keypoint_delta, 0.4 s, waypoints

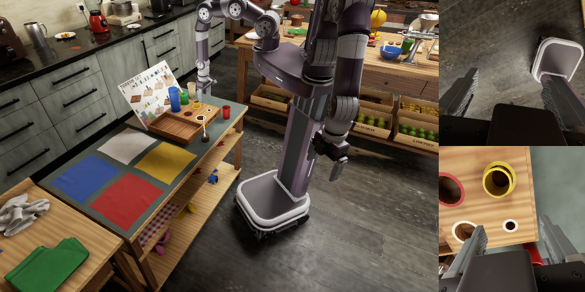R -106 806 1394, -1 100 0, 50 0 87, 78. L 325 594 575, 0 100 0, -42 0 91, 94. Base. Camera 931, -1 66 75, 100 2 0

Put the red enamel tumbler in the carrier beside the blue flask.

R653517441464497520464497520 L500500500501500500501500500
